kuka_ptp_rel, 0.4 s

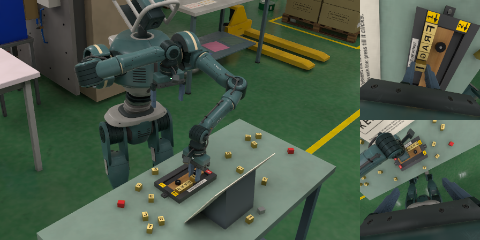R joints 112 26 -83 110 -66 98 -93, 349 -51 369, 0 0 -100, 0 -100 0, 110. L joints 78 14 -102 81 81 -73 -5, 466 24 53, 0 -1 -100, -96 -26 1, 25. Torso joints 492. Base. Camera 1587 -788 1163, -72 46 -52, 51 86 6

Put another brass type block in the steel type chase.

L: PTP_REL {A1 -0.80, A2 -0.51, A3 -0.23, A4 -1.00, A5 -0.50, A6 0.57, A7 -0.26}
L: GRIP(16.4)
